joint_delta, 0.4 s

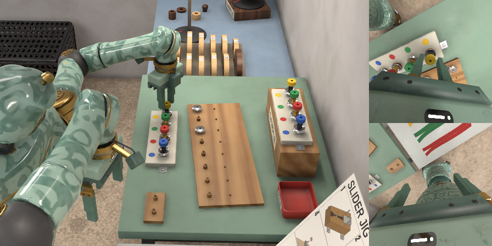R joints 148 8 -86 107 164 -106 133, 348 32 231, 0 0 -100, 0 -100 0, 110. L joints 128 120 -91 114 142 -141 -152, 272 589 73, 0 0 -100, 33 95 0, 33. Torso joints 158. Base. Camera 746 -656 1014, -25 75 -61, 95 32 1

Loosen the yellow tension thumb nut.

R501500500500501500500500 L497500502501500502512481 B500500500
